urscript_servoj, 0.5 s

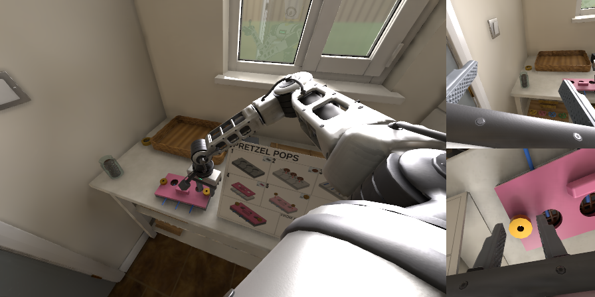R joints 88 39 -123 102 -100 57 -53, 407 -187 58, 0 0 -100, 88 48 0, 42. L joints -5 38 64 113 114 -87 121, 339 423 423, 77 -63 -7, -61 -71 -35, 110. Torso joints 472. Base. Head -36 42. Camera 108 -49 572, 60 -44 -67, -59 -81 0
servoj([1.5329, 0.6861, -2.1407, 1.7728, -1.7387, 0.9981, -0.9292]) # right
rq_move(157) # right
servoj([-0.0881, 0.6685, 1.1155, 1.9736, 1.9829, -1.5148, 2.1188]) # left
rq_move(0) # left
set_torso([0.472])
set_base([0.000, 0.000, 0.0000])
set_head([-0.6300, 0.7336])

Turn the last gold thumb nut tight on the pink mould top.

servoj([1.5606, 0.6655, -2.1915, 1.7683, -1.7224, 0.9595, -1.9705]) # right
servoj([-0.0909, 0.6597, 1.1147, 1.9737, 1.9808, -1.5165, 2.1089]) # left
set_torso([0.476])
set_base([0.000, 0.000, -0.0002])
set_head([-0.6290, 0.7332])
